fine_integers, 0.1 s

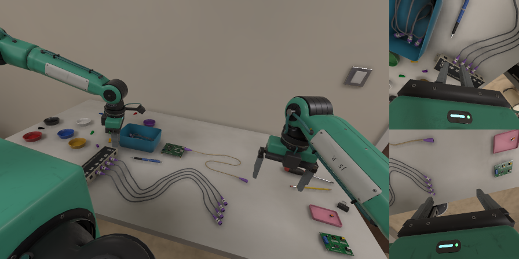R 461 -470 988, 0 0 -100, 0 -100 0, 110. L 515 113 907, -2 9 -100, -89 -46 -2, 29. Base. Camera 15 -333 1346, 84 22 -50, 31 -95 10
46147,-47030,98756,-31397,6,33,11000,51480,11268,90661,-26251,15985,985,2855,0,0,0

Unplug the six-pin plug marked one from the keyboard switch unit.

46135,-47043,98738,-31407,9,22,11000,45831,10543,89084,-24561,19140,347,2855,-5,4,5
